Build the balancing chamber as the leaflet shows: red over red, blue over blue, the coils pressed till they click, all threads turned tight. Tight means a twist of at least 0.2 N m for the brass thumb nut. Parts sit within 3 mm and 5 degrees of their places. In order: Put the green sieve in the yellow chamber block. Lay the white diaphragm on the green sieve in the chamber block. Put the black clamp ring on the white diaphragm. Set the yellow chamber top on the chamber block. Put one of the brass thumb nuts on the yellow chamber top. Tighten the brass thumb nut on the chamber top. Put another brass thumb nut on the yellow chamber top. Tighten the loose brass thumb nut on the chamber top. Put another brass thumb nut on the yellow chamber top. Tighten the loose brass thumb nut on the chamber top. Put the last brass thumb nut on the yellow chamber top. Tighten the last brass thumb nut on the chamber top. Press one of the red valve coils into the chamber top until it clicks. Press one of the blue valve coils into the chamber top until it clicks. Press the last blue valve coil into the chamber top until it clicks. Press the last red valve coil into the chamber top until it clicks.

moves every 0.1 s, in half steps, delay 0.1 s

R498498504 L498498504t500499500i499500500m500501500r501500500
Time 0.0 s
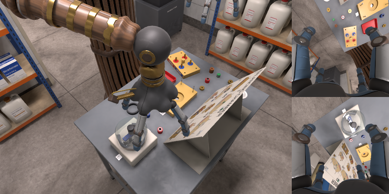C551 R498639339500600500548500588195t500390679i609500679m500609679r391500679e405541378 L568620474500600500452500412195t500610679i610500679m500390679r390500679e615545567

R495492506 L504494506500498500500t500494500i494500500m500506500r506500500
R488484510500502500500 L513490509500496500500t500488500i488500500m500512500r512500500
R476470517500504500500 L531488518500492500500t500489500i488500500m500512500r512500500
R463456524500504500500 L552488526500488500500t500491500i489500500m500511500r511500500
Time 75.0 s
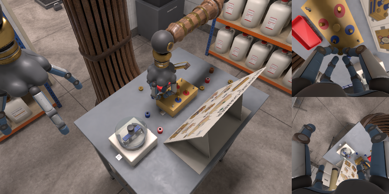C551 R421614336500600500572500569195t500390679i609500679m500609679r391500679e335542397 L508681401500600500583500444026t500522678i523500679m499477679r477500678e577602480

Lt500501501m501499500
L499500504500488500500t500496501i495500500m500505500r504500500
L501500504500464500500m500505500
L501498502500448500500t500495500i495500500m500505500
L499496502500444500500i498500500m500502500e492522500
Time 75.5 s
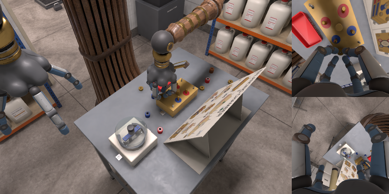C551 R421614336500600500572500569195t500390679i609500679m500609679r391500679e335542397 L508682401500600500589500455021t500520679i520500679m500480679r479500679e576603480

L499498504501444498500t500493496i491500495m500509495r509500495
L499500504501444498500t500498500i498500500m500502500r502500500
L499498502498444499500t500497499i495500498m500505498r504500499
L499498502500444500500t500492496i488500494m500511494r510500495
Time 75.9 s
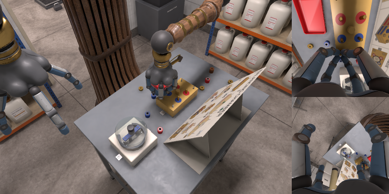C551 R421614336500600500572500569195t500390679i609500679m500609679r391500679e335542397 L508682401500600500600500497009t500515677i514500677m500486677r485500676e575607481

L499502504500444500500t500501500i502500501m500498501r499500501
L499510504500446500500t500503502
L501514502500480500500i505500503
L499512502500542500500
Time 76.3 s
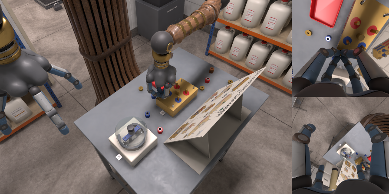C551 R421614336500600500572500569195t500390679i609500679m500609679r391500679e335542397 L508683401500600500592500540009t500515678i514500677m500486677r485500677e574611482

L499514502500584500500r498499502
L501516502500598500500i503500502m501497502r498499502
L501516502500600500500
L501516504500598500500m501496503r497498503
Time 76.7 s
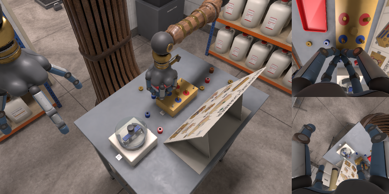C551 R420614336500600500572500569195t500390679i609500679m500609679r391500679e336542396 L508683401500600500600500492011t500516679i514500677m500486677r486501677e575607480

L501516504498598499500i503500503r496498503
L501516504500598500500i504500503r495498503
L501516504500598500500m500495503
L499516504500596500500i505500503r494498503e497494495
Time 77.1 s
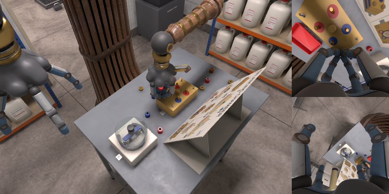C551 R420614336500600500572500569195t500390679i609500679m500609679r391500679e336542396 L508683401500600500568500427011t500516679i514500678m500486678r486500678e576601479

L499516504500594500500e497494495
L501516504500594500500m500494503r493498503
L501516504500596500500i506500503
L501516504500596500500r492498504
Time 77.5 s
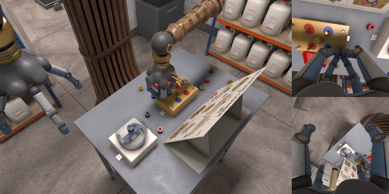C551 R421614336500600500572500569195t500390679i609500679m500609679r391500679e336542396 L508683401500600500512500401011t500516679i514499678m500485678r486500678e576596478

L501516504499594502500i507501504m501493504
L500516506499594502500r492498504
L500516506500594500500i508501504
L501516504500594500500i508501504r491498504
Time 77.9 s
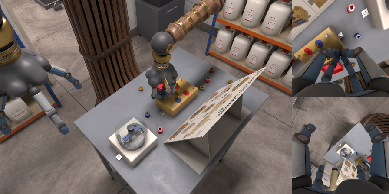C551 R420614336500600500572500569195t500390679i609500679m500609679r391500679e336542396 L508683401500600500436500423011t500516679i514499678m500485678r486500678e577592477

L501516504500596500500i509501504m501492504
L501518504500596500500r491498504e497502497
L501516504499594502500i500500499m501491504r490498504
L501516504499594502500i495500498r490498505
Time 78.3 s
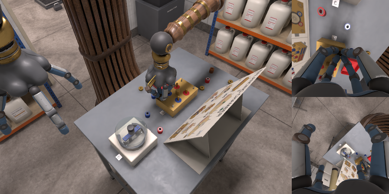C551 R420614336500600500572500569195t500390679i609500679m500609679r391500679e336542396 L507683401501600500401501484011t500516679i522500682m499485678r485500678e576588476

L503516505500596500500i495500498m502491505
L501516504500596500500r490498505
L503516505502594501500i498500499m502490505
L503516505502594501500r490498505
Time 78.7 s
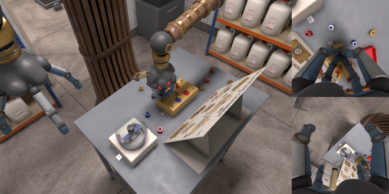C551 R420614336500600500572500569195t500390679i609500679m500609679r391500679e336542396 L507683401501600500415501553011t500516679i517500680m499485678r485500678e576585475

L503516505499594502500m503489505
L503516505499594502500r489498506
L503516503500594500500m503488506e495510496
L501516502502596501500e495508496
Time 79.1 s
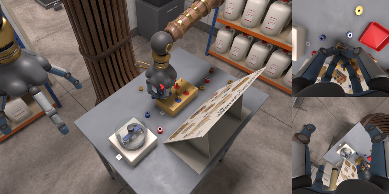C551 R420614336500600500572500569195t500390679i609500679m500609679r391500679e336542396 L507683401500600500461500592011t500516679i516500679m499486678r485500678e576583475

L501514502502596501500r488498506
L501510502500594500500m502487506r487498506
L501508502500580500500
L501508502502544501500m502486506r486498506
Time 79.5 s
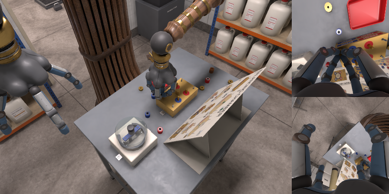C551 R421614336500600500572500569195t500390679i609500679m500609679r391500679e336542396 L508683401501600500532500595011t500516679i516500679m500486678r486500678e576581474

Lr499500500
L499508504500502500500r508501496
Lm501485507r510502496
Lr507501497
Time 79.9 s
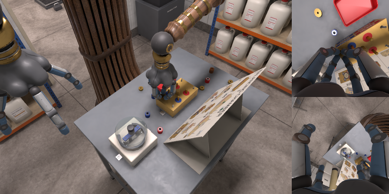C551 R421614336500600500572500569195t500390679i609500679m500609679r391500679e336542396 L508683401500600500556500583011t500516679i516500679m501486678r477499682e576581474

L499504504500486500500
L499500504500450500500m501484507
L497494503500420500500
L497492503500410500500m499503499
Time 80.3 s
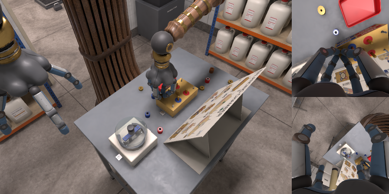C551 R421614336500600500572500569195t500390679i609500679m500609679r391500679e336542396 L508683401500600500541500591021t500516679i516500679m501476683r483500679e576581474

L499492504500408500500m499511495
L501496504500408500500m499512495
L501500502500408500500e499520502
L501500502499408502500m499503498
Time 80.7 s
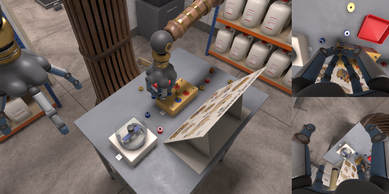C551 R420614336500600500572500569195t500390679i609500679m500609679r391500679e335542397 L507682401501600500471500596016t500516679i516500679m501481681r483500679e576581474

L501500502500408500500
L499498502500408500500
L499498504500408500500
L501498504498408499500
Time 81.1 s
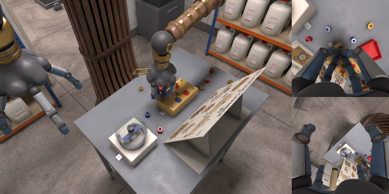C551 R421614336500600500572500569195t500390679i609500679m500609679r391500679e335541397 L508682401500600501416500554013t500516679i516500679m500484679r483500679e576584475

L499500504498408499500
L499500504500408500500
L499498502500408500500
L499498502500408500500
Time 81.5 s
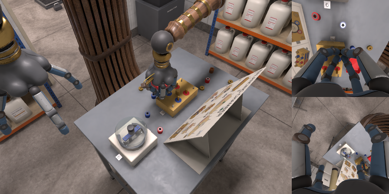C551 R421614336500600500572500569195t500390679i609500679m500609679r391500679e335541397 L508682401500600500400500494013t500516679i516500679m500484679r483500679e577586476

L499500504500408500500
L499500504500408500500e498522501
L499498502498408499500
L501498502498408499500
